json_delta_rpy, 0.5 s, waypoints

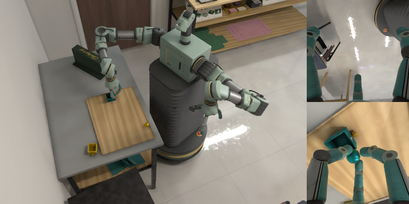R 445 -199 74, -6 3 -100, -16 99 4, 22, tips 0 -21 147, 12 6 143, -19 14 147. L 300 428 309, 0 0 -100, 0 -100 0, 142, tips 0 82 147, 71 -41 147, -71 -41 147. Base. Camera 1040 835 1467, -42 -46 -79, -74 67 1

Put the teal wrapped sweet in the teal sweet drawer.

{"right": {"position": {"x": 11.7, "y": -32.1, "z": -14.0}, "rotation": {"roll": -0.3, "pitch": -0.1, "yaw": 0.0}, "grip": 0.06, "thumb": {"thumb_x": 0.0, "thumb_y": 7.5, "thumb_z": -2.8}, "index": {"index_x": -0.1, "index_y": -0.1, "index_z": 0.0}, "middle": {"middle_x": 7.1, "middle_y": -9.9, "middle_z": -4.0}}, "left": {"position": {"x": 0.1, "y": -0.2, "z": 0.0}}, "base": {"forward": -0.1, "left": 0.1, "turn_left": 0.0}}
